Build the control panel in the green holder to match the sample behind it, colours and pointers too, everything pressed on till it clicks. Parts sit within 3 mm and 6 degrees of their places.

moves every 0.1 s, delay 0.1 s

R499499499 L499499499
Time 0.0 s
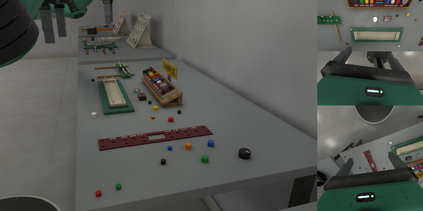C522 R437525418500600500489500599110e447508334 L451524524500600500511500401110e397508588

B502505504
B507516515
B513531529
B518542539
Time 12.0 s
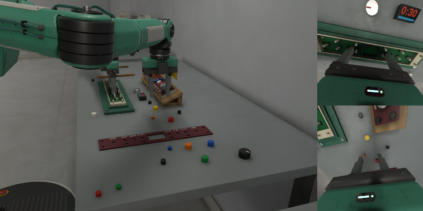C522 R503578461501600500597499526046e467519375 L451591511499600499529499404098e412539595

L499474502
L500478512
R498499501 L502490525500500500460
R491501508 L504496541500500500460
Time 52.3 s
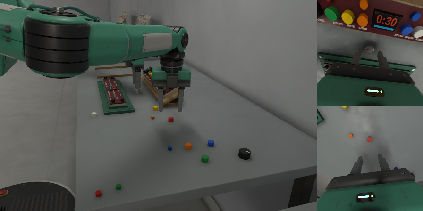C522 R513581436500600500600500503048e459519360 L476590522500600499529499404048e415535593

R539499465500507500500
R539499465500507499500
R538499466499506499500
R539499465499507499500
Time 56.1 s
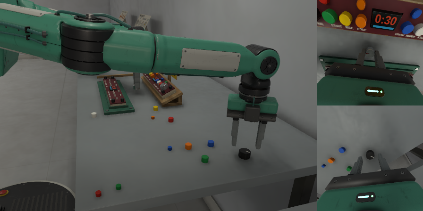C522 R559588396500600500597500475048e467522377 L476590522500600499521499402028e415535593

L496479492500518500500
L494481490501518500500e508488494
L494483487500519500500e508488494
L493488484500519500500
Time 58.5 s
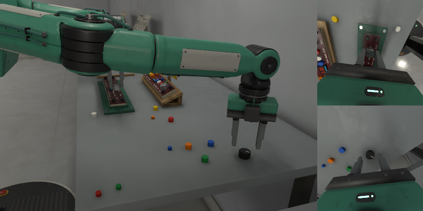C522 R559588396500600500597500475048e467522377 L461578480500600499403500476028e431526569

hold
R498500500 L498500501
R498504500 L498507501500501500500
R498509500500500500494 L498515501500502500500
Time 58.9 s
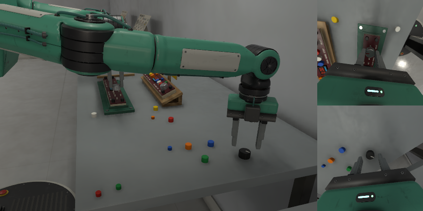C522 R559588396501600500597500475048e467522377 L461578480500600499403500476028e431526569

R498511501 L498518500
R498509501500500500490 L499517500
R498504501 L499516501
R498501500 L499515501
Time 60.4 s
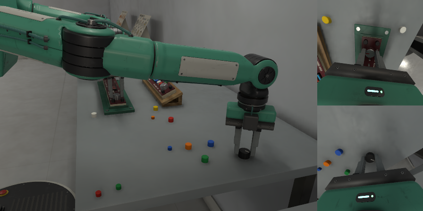C522 R558594396500600500597500475029e467525378 L461587480500600499403500478028e430531568

L499500501500500500506
hold
R498498501 L498498500
R498496501 L498496500e501495500
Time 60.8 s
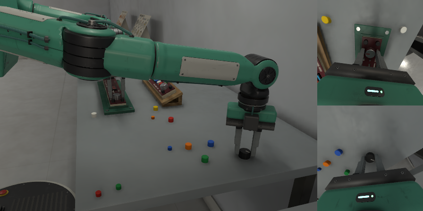C522 R559594396500600500597500475029e467525378 L461588480500600500403500478034e430531568

R498487501500499500500 L499488500
R496475503500497500500 L499481503
R489465510500495500500e497482488 L500484512
R481461519500493500500 L503490524500500500525
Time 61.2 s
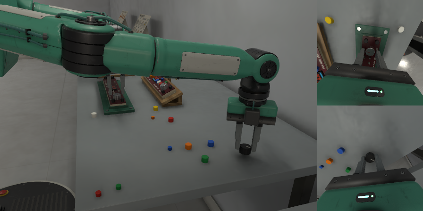C522 R558589396500600500597500477029e467522376 L461584480500600500403500478034e431528569

R472470530500491500500 L505493537
R465484538500491501500 L507492547
R461494541500491501500 L509492552
R461497541500491501500 L509491552
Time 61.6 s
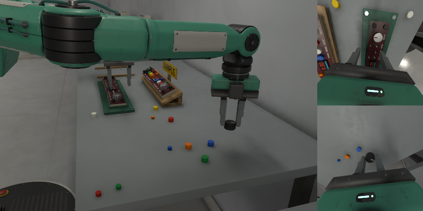C522 R548577407501600500599499489029e463516367 L463580495500600500403500478059e426526580

R461499541501491500500 L509491553e479489535
R461499541501491500500 L508491552
R461499542500491501500 L508491553
R462499542500491501500 L508491552
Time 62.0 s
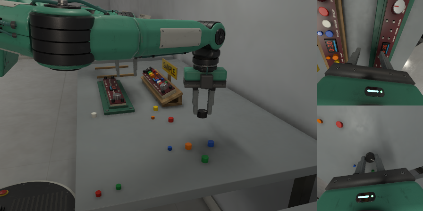C522 R531577424501600500600499502029e461516362 L467576517500600500403500478059e416522595

R461499543500490501500 L509491553
R461499542501490500500 L509491553
R462499541501491500500 L508491552
R463499542500491501500 L508491552e481491518
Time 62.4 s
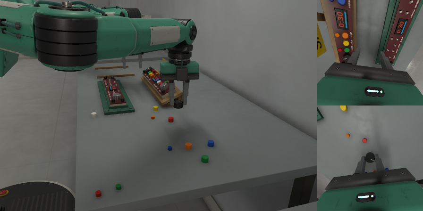C522 R515577442501600500599499516029e462517364 L471573539500600500403500478059e406520606

R463499543500491501500e511499521 L509491553
R464499543500491500500 L508491553
R465499543500491500500 L508491552
R465499544500491500500 L508491552
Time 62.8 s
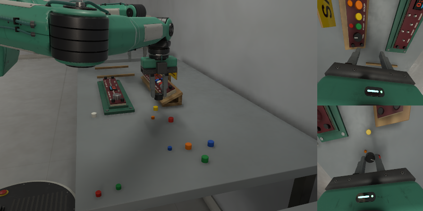C522 R500577459501600500596499529029e466517372 L475570562500600500403500478059e398516614

R466498544500491500500 L508491550
R467499543500491500500 L508491547
R467499545500491500500 L506492538
R468499545501491500500 L504495526
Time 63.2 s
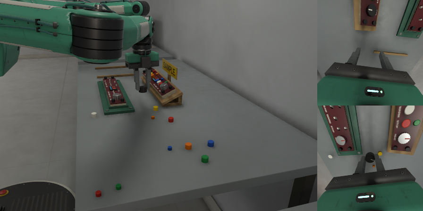C522 R485576478501600500591499541029e471519386 L479566584500600500403500478059e392515618

R470498545501491501500 L502497512
R470498545500491501500 L500498503
R470499546500491500500
R470499546501491499500
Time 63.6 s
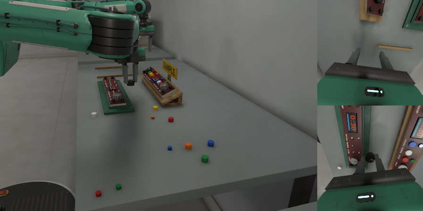C522 R472576497500600500585500553029e474520404 L480565591500600500403500478059e391514619

R471498546501491500500
R471498546500491500500
R471498546500491500500
R471498546501491500500
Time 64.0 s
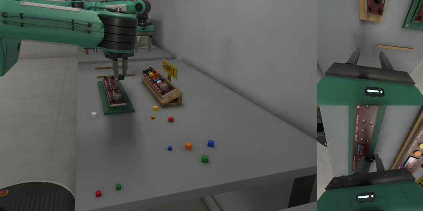C522 R460576517500600499577500564029e473521426 L480565591500600500403500478059e391514619

R472498544501491500500
R473499542501492500500
R478499533501494499500
R484499522501495499500
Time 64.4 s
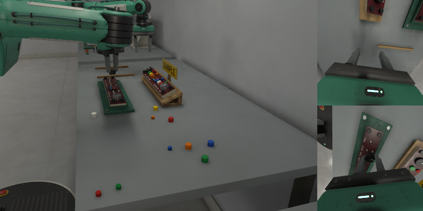C522 R448576537500600499568500573029e469520446 L480565591500600500403500478059e391514619

R492498510
hold
R500499499
hold
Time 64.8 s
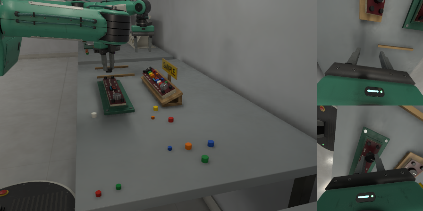C522 R443576543501600500565499576029e466520453 L480565591500600500403500478059e391514618

hold
hold
R499499498
R499500497 L499498497
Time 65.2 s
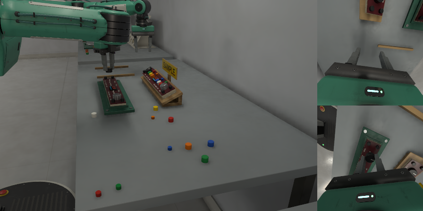C522 R443576543501600500565499576029e466520453 L480565591500600500403500478059e391514619

R500500497
hold
hold
R499507499
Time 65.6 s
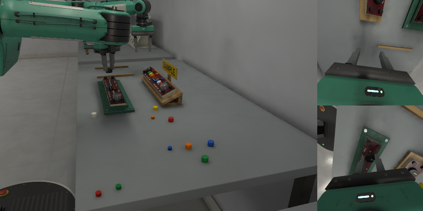C522 R444576543501600500565499576029e466520452 L480565590500600500403500478059e391514618

R499515499500501500500
R499519499
R500518500
R500516499
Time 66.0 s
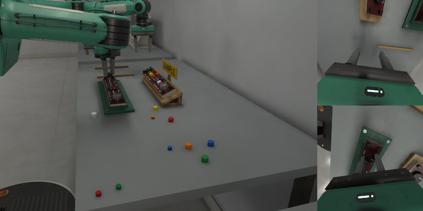C522 R444582543501600500565500576029e466523452 L480565590500600500403500478059e391514618

R499514498 L499499499
R499508499
hold
hold
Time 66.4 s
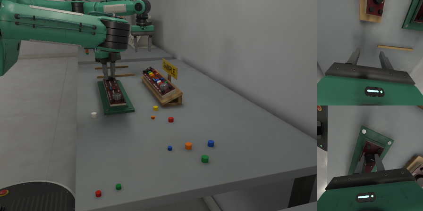C522 R444586543501600500565499576029e465526452 L480565590500600500403501478059e391514618

R499502499
R499500499500500500515
R499499499500500500506
R499496499
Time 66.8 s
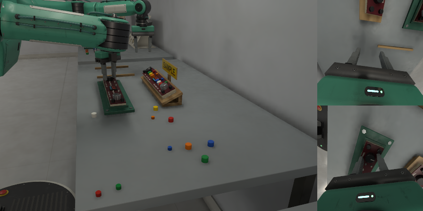C522 R444586543501600500565500576044e465526452 L480565591500600500403500478059e391514618

R499486499
R500478497
R504483488
R509493478
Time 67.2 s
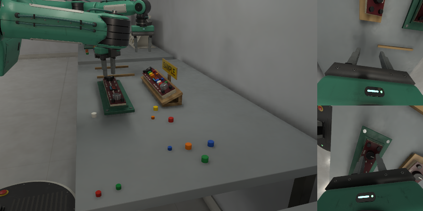C522 R444580542501600500565499576035e466523452 L480565591500600500403500478059e391514619

R516499466
R520500457500501501500
R522500453
R522500452
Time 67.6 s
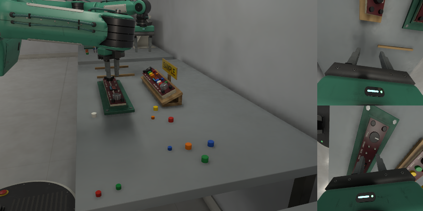C522 R451580527500600500566500575035e471522439 L480565590500600500403500478059e391514618

R523499451
R523499453500501500500
R525500454
R527500454
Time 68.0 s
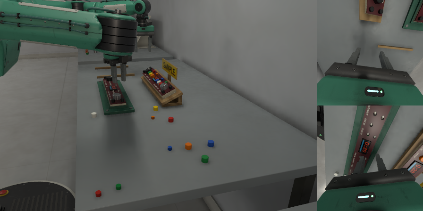C522 R462580508500600501567499575035e474521418 L480565591500600500403500478059e391514619

R528500454
R529500455499501500500
R531500457
R532499458
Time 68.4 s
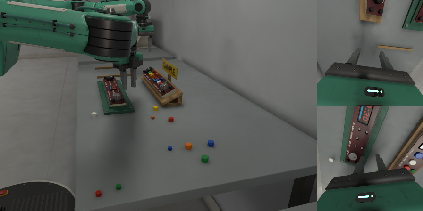C522 R474581489500600500567500574035e473520398 L480565590500600500403500478059e391514619

R533499459500501500500
R533500461
R535500461
R536500461e492495477
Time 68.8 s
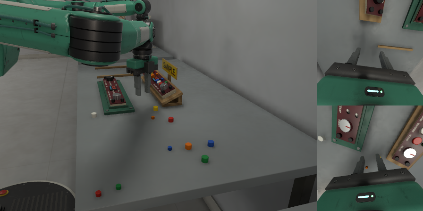C522 R489581472500600500568500573035e469519382 L480565590500600500403500478059e391514619

R536500462500501500500e493494481
R535501462
R532507465
R529514468
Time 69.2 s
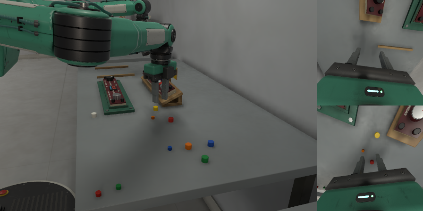C522 R505581456499600500568500573035e466517373 L480565590500600500403500478059e391514619

R519519478
R509519490
R503512497499501499500
hold
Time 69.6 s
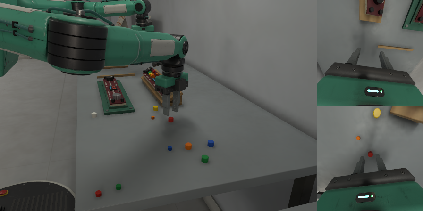C522 R512589449499600500569500573035e464520369 L480565590500600500403500478059e391514619

hold
hold
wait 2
R499499501
hold
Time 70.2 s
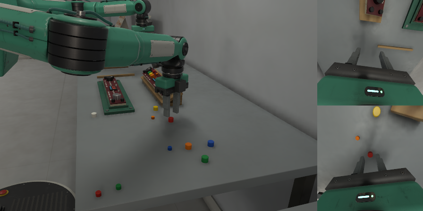C522 R513589449500600500569500572035e464521370 L480565590500600500403500478059e391514619

hold
hold
R499504500
R498509500501500500495
R498511499
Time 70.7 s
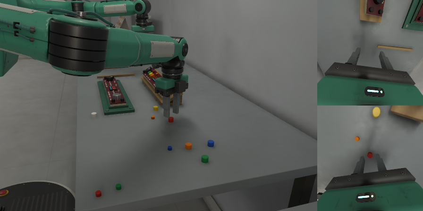C522 R512591449500600500569500572035e464521370 L480565590500600500403500478059e391514619

R499509499500500500500
R499505499
R499501500
hold
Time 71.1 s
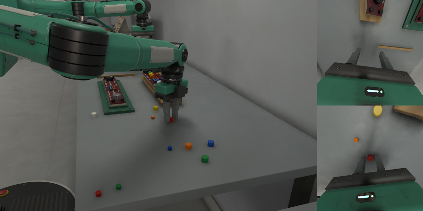C522 R512594449500600500569500572030e464523370 L480565590500600500403500478059e391514619

R499499500500500500496
R499500500
R499500500500500500478
hold
hold
